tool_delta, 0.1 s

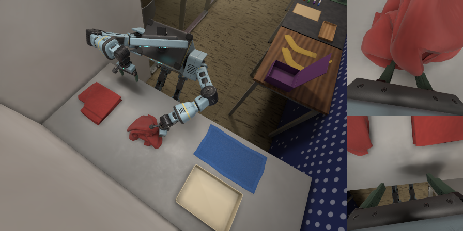R -274 891 714, 0 100 0, -89 0 45, 110. L -54 1096 379, -21 98 0, 2 1 100, 49. Base. Camera 1907, 3 90 43, 100 -4 0

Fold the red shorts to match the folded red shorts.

R500500500 L500499502
